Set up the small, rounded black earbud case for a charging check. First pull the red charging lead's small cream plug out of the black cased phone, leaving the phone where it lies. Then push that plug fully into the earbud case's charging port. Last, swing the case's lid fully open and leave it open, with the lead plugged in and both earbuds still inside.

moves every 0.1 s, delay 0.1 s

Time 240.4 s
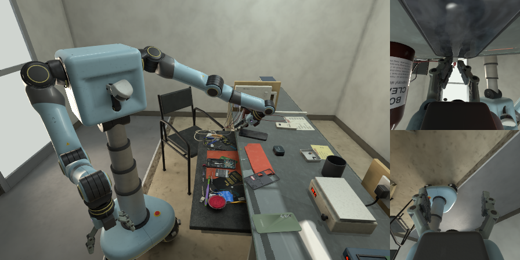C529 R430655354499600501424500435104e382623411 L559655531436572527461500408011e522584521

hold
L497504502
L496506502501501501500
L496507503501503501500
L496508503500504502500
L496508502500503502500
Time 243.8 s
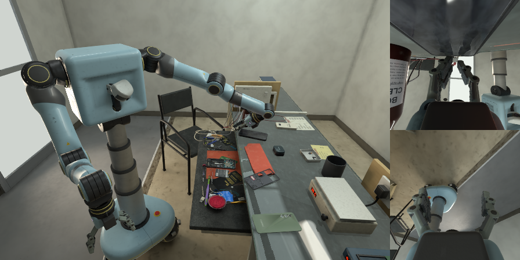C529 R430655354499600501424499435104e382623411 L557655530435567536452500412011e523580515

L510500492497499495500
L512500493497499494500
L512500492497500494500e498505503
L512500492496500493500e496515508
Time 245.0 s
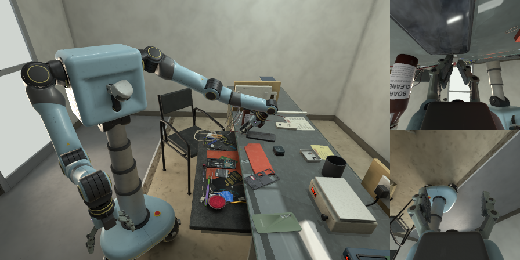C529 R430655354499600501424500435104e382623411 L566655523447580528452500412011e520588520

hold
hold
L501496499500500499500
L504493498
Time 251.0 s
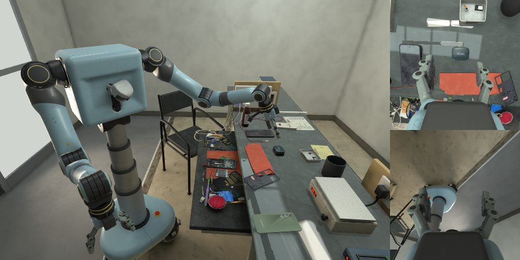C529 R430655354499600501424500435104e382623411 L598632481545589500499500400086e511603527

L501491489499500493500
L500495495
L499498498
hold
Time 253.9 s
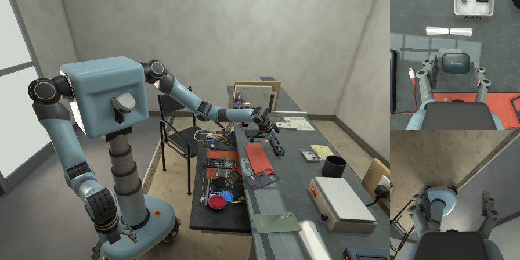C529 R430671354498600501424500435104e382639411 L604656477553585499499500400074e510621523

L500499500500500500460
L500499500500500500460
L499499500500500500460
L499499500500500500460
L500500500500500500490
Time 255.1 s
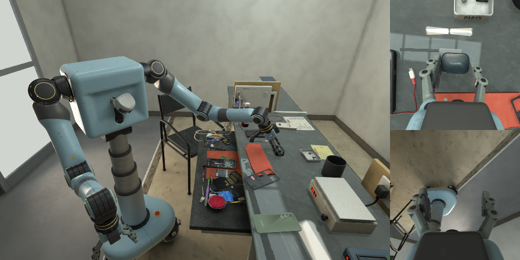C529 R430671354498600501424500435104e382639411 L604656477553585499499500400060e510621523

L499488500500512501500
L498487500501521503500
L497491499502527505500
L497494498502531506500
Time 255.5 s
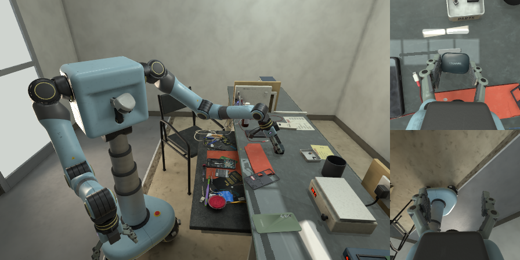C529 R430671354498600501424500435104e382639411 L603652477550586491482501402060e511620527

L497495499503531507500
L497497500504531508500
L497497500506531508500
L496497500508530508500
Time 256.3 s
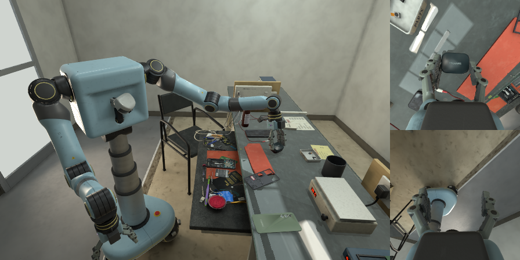C529 R430671354498600501424499435104e382639411 L601650476513596477413501452060e520605519

L497498503515529503500
L498498502516528502500
L499498502516528500500
L499499502517528498500
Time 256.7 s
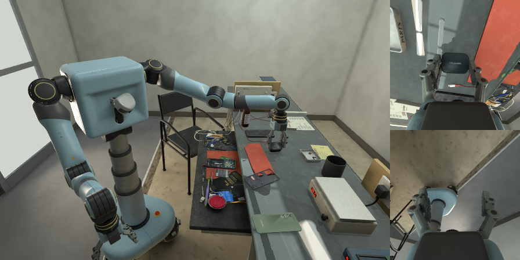C529 R430671354498600501424499435104e382639411 L600650477501600494400500492060e524593506

L500499503517528497500
L500499503517527495500
L501499503517527493500
L500501503517527492500
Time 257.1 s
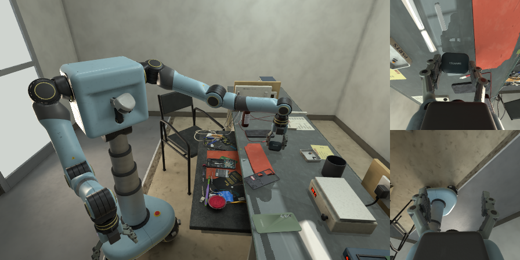C529 R430671354498600501424499435104e382639411 L599649478506599516405501532060e522592499

L500500502516526490500
L501500501515526488500
L501500501514526487500
L501501501513526486500
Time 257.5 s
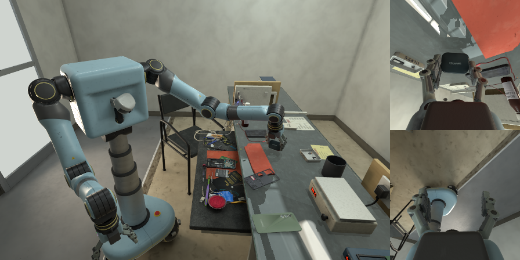C529 R430671354498600501424500435104e382639411 L600649479529591531425501566060e515608501

L501501500512525484500
L502501500510525483500
L502501499508525482500
L502501499506524482500
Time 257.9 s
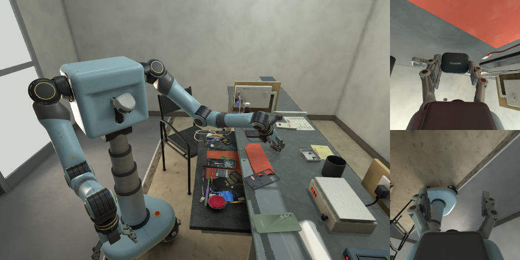C529 R430671354498600501424500435104e382639411 L600650478558576530454501589060e506624510

L501502499505522483500
L500505498503517486500
L499507498502513489500
L499508499501508494500
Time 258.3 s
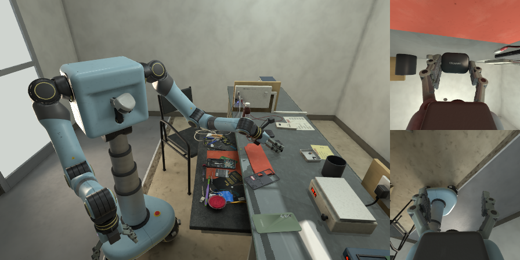C529 R430671355498600501424500435104e382639411 L601651478581558514483500599060e498633524

L500507500500503498520
hold
L500501500500500500500
hold
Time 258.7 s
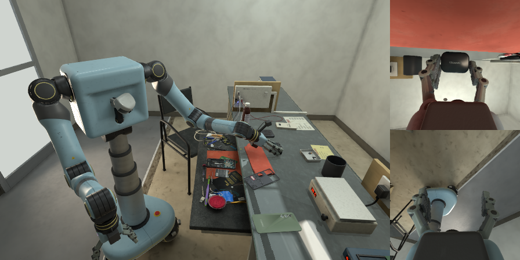C529 R430671354498600501424500435104e382639411 L601654478584553508490500599067e496634527

hold
hold
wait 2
L491491500
L483483500498499500500
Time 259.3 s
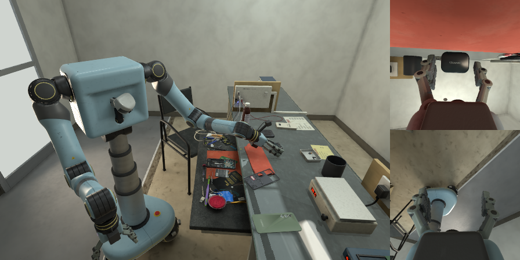C529 R430671354498600501424500435104e382639411 L601654478584553508490500599080e496634527

L480479502491493502500
L483480504483487505500
L491486507477482507500
L497493509474479507500
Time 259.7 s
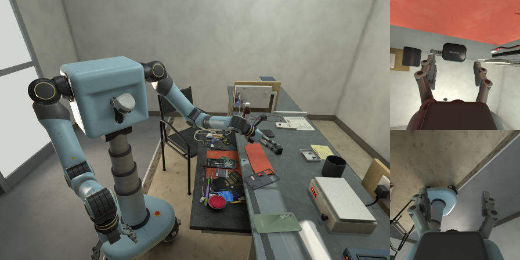C529 R430671354498600501424500435104e382639411 L594647478582557509481512597080e496634530

L500498510474478507500
L501498509475477507500
L501498509476477508500
L500499509476476508460
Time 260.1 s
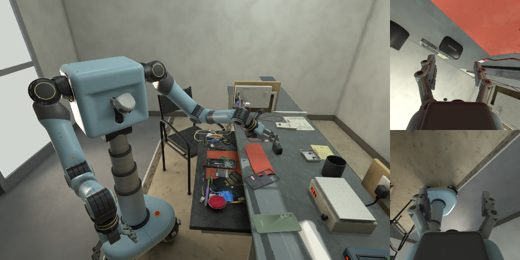C529 R430671354498600501424500435104e382639411 L593645482573568510450542576080e501630532

L500499510477475507460
L500500510479474507460
L500500509480474507500
L500500509480473507500
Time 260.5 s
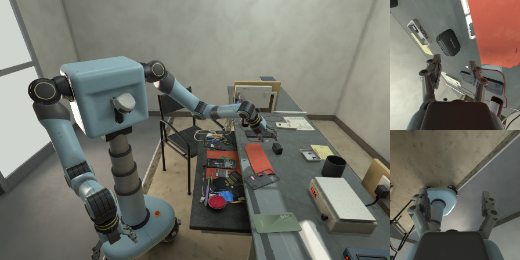C529 R430671355498600501424500435104e382639411 L594645486562578511425555536054e506625534

L500500509481472507500
L500500509482472507500
L500501509483471507500
L500501509484471507500
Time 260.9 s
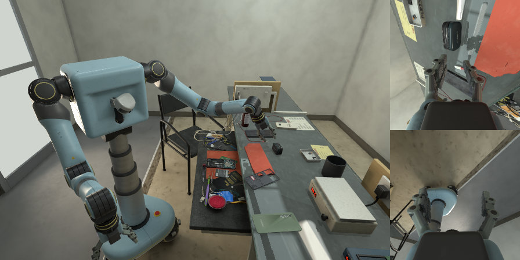C529 R430671354498600501424500435104e382639411 L594645489549587510414550488038e510620535

L500501509485470507500
L500500509486470507500
L500501509486469507500
L500501509487469508500
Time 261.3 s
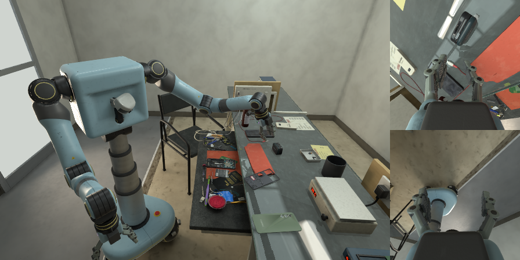C529 R430671354498600501424500435104e382639411 L594646493536593509425534443038e513616535

L499502509489469508500
L499502508490468508500
L500502508491468508500
L500502509492468508500
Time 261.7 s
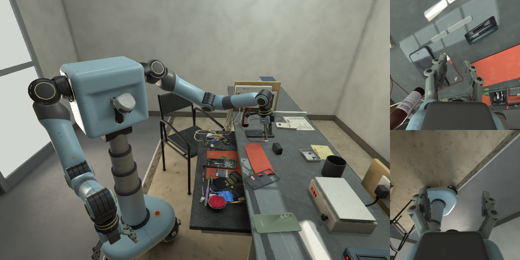C529 R430671354498600501424500435104e382639411 L594647497521598506457515411038e516612534

L500503509494468508500
L500503509494468508500
L500504507496472507500
L500505507497477506500
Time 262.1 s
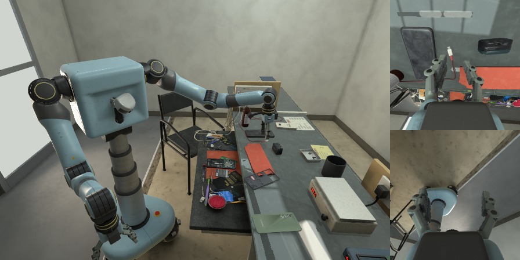C529 R430671354498600501424500435104e382639411 L594648500507600503502502400038e519607532

L499508504498485504500
L499510503499491502500
L499507501500496501500
hold
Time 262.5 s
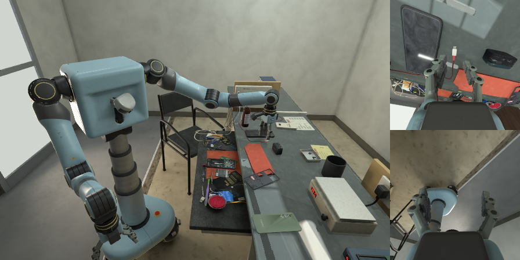C529 R430671355498600501424500435104e382639411 L594651502500600500526500404038e520606530

hold
hold
L500501501500501500494
L500503501
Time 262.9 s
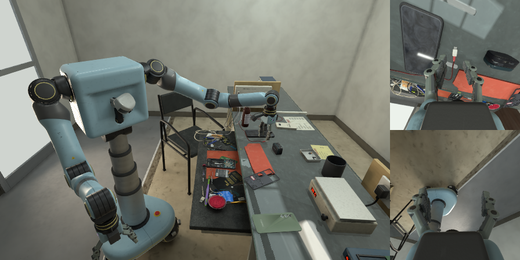C529 R430671354498600501424500435104e382639411 L594652502500600501527501404037e520606530

L499505501499502500500
L498505501
L499505501500502499500
L499505501
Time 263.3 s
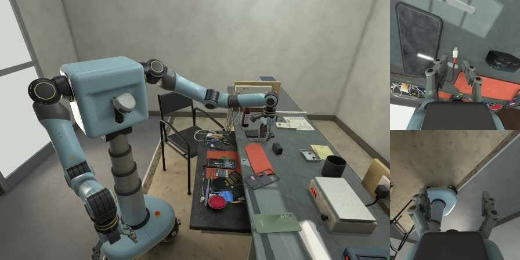C529 R430671355498600501424500435104e382639411 L593654503500600500525500403032e520606531

L499505500500501500500
L499505500
L499505500
L499505501
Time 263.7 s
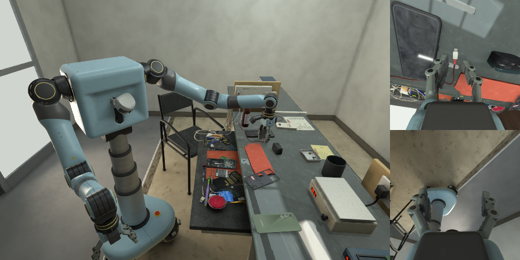C529 R430671354498600501424500435104e382639411 L593657503500600500524500403032e519607531

L500505501
L500506500
L500505500
L499505500
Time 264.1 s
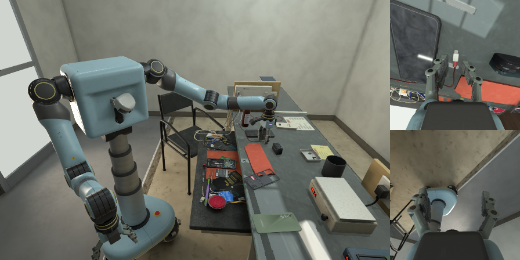C529 R430671354498600501424500435104e382639411 L593659503500600500524500403032e519608531

L500500500
hold
hold
hold
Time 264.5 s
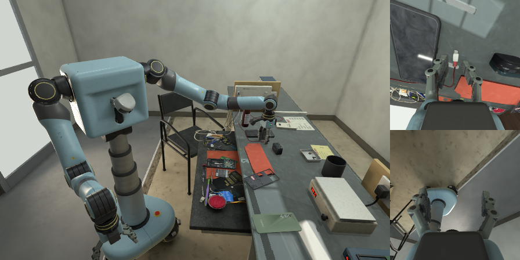C529 R430671354498600501424500435104e382639411 L593659503500600500524500403032e519608530

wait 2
L500499500500501500488
L501499500500502499490
L501499500499501499470
hold
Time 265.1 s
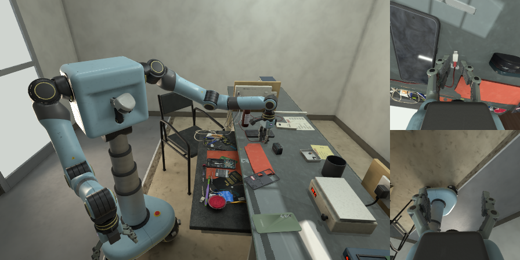C529 R430671354498600501424500435104e382639411 L593659503500600500522500403022e519608530

L500499501500500500500
hold
hold
hold
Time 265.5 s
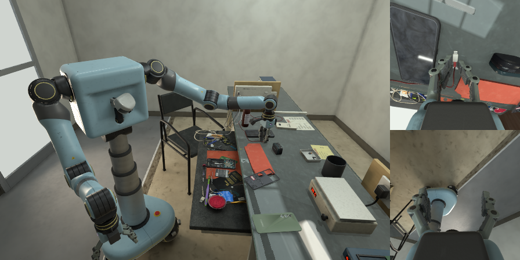C529 R430671354498600501424500435104e382639411 L594659503500600500522500403011e519608531

hold
L500488499500502499500
L500478498501506497500
L502476497503516493500
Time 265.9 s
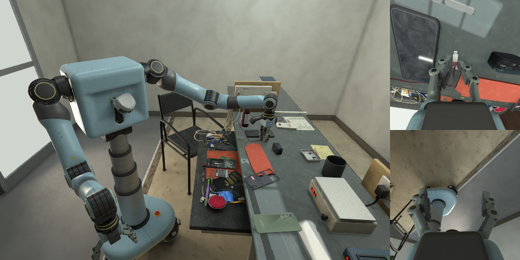C529 R430671354498600501424499435104e382639411 L594656503502600500520499402011e519608531

L503481495505525490500
L504486493507529488500
L503489492508530488500
L503491491509530488500
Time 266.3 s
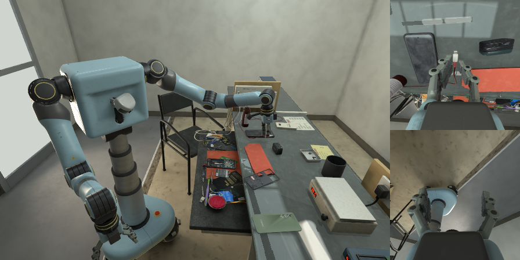C529 R430671354498600501424500435104e382639411 L595648500518598505485507401011e517609535

L503491492510530488500
L504492492511529488500
L504492492513528488500
L503493492515527489500
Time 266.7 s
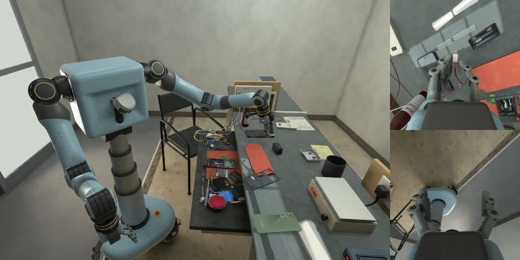C529 R430671355498600501424500435104e382639411 L597645497537593507448527419011e514613538

L503493492516527489500
L503493492517526489500
L504493492518526488500
L504493492520525488500
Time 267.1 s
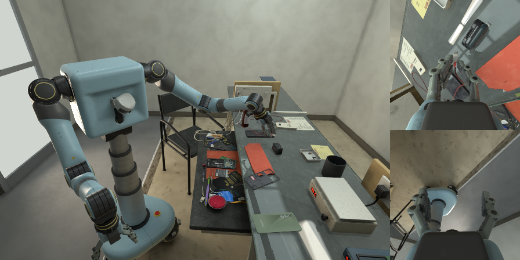C529 R430671355498600501424499435104e382639411 L598642493555583510429553453011e511618539

L503494493521524489500
L503494492522522489500
L503494492523521489500
L503494492524520489500
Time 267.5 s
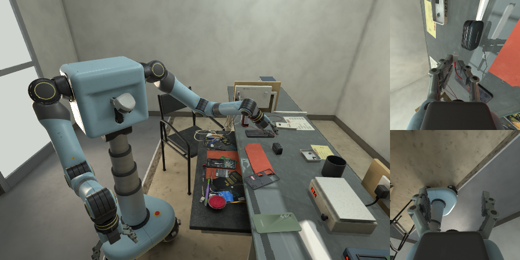C529 R430671355498600501424499435104e382639411 L600639490571569512430572498011e507623538

L502495492525520489500
L502495492526519489500
L503495492527517489500
L503496491528515489500
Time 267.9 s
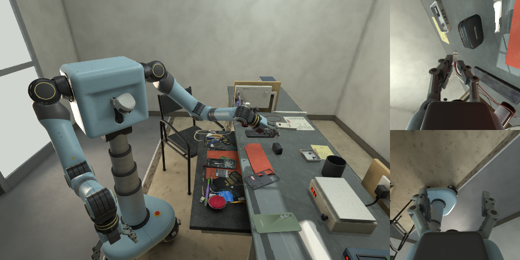C529 R430671355498600501424499435104e382639411 L601637487584553513447573543011e502628536

L502496491529514489500
L502496492529513489500
L502497492529511489500
L502498492530509489500
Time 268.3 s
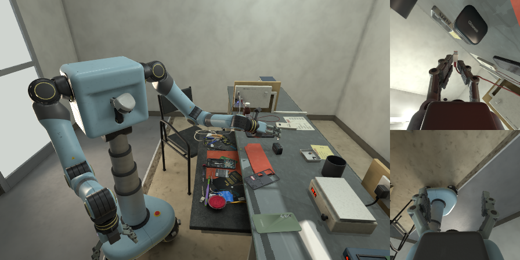C529 R430671354498600501424499435104e382639411 L603636483593534513470553579011e497633533

L502499492531507489500
L501500493529504490500
L501503494526500491500
L501506495521498493500
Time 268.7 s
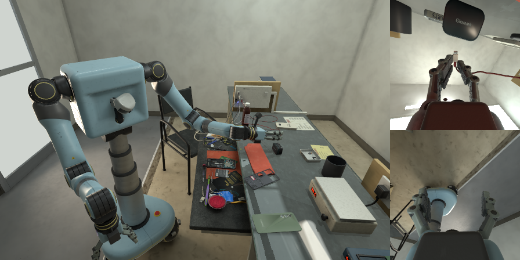C529 R430671355498600501424499435104e382639411 L603636480598514515482518597011e492637528

L501508495516498495500
L500507498509499497500
L499506500
hold
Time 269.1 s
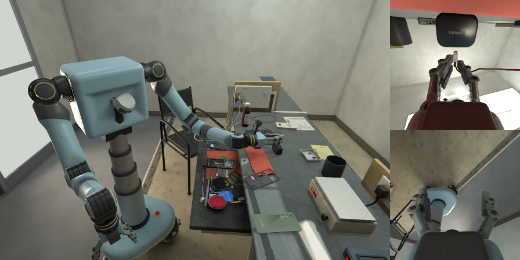C529 R430671354498600501424499435104e382639411 L604639478598504519481500598011e489639521

L500501500500500500500
hold
hold
hold
L500502499500504500500
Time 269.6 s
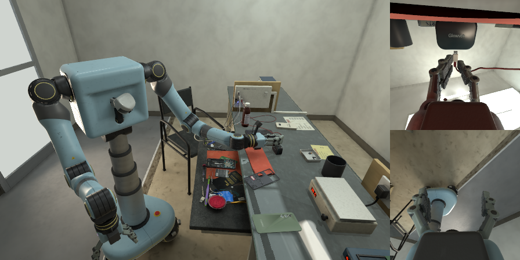C529 R430671354498600501424500435104e382639411 L604640478598504519481499598011e489639521

L501503498500506500500
L501503499500505500500
hold
hold
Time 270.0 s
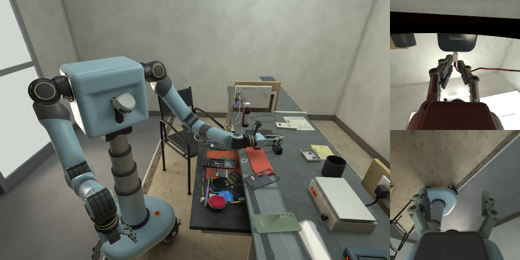C529 R430671355498600501424500435104e382639411 L604641478599504514486499599011e489639524

hold
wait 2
L499500501
hold
hold
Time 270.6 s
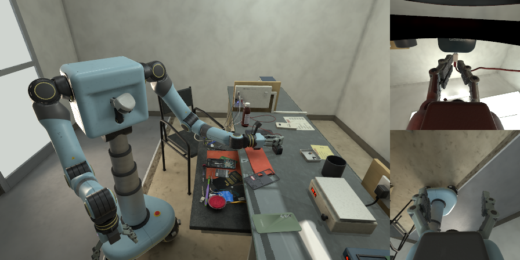C529 R430671354498600501424500435104e382639411 L604641478599504513487499599011e489639524

L500501500
hold
L500501500
L500501500
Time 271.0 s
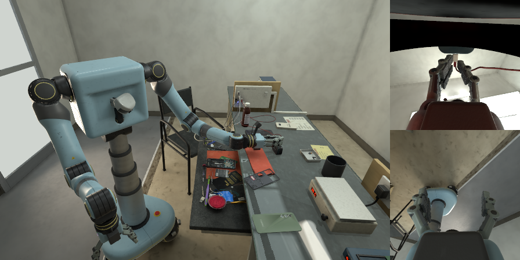C529 R430671354498600501424500435104e382639411 L604642478599504513487499599011e489639524

hold
L499502500
hold
L500500500
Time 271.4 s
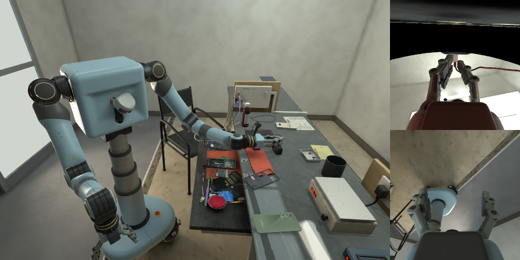C529 R430671354498600501424500435104e382639411 L604642478599503513487499599011e489639524

hold
hold
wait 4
L499499501
hold
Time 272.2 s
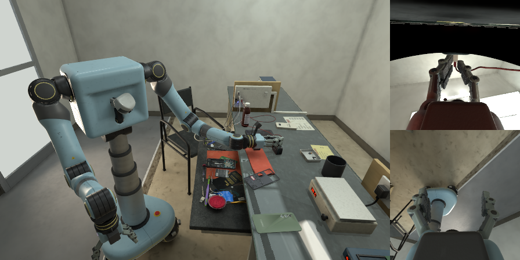C529 R430671354498600501424500435104e382639411 L604642478599504513487499599011e489639524

L500500501
L500502501
L499504500
L499505500
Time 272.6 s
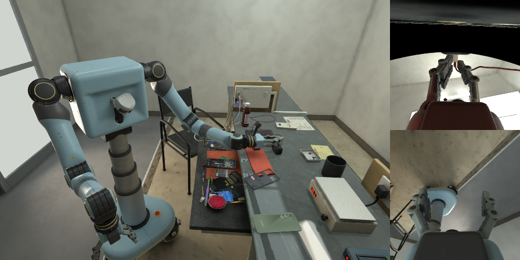C529 R430671354498600501424500435104e382639411 L604642478599503513487500599011e489639524

L500505500
L500507500
L500508500
L500509500
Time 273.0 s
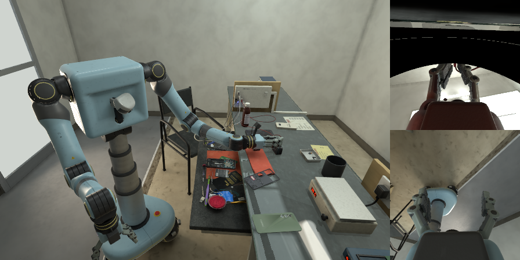C529 R430671355499600501424500435104e382639411 L604643478599502513487500599011e489639524

L500509501
L500509501
L500509501
hold
